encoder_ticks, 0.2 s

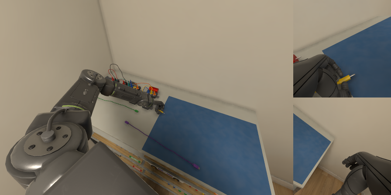R joints 118 113 -93 133 85 -79 20, 343 -420 310, 1 0 -100, 100 1 1, 81, tips 13 -10 103, 18 89 104, 3 90 105, -11 90 102, -24 88 86. L joints 73 54 -115 84 66 -6 56, 552 242 -2, -2 -44 -90, -100 5 0, 7, tips 15 -25 90, 15 -53 92, 6 -37 62, -8 -34 55, -18 -33 50. Torso joints 800. Base. Head 37 46. Camera 116 47 622, 56 42 -72, 60 -80 0
3385,3336,990,3561,3014,1154,2273,81,13,-10,103,18,89,104,3,90,105,-11,90,102,-24,88,86,2881,2657,734,3004,2802,1974,2690,7,15,-25,90,15,-53,92,6,-37,62,-8,-34,55,-18,-33,50,800,0,0,2048,2464,2569

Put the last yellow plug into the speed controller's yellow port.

3386,3335,991,3560,3014,1154,2274,81,13,-10,103,18,89,104,3,90,105,-11,90,102,-24,88,86,2877,2657,737,3003,2799,1973,2691,2,15,-28,90,15,-48,92,6,-37,63,-8,-34,55,-18,-33,51,800,0,0,2048,2463,2569
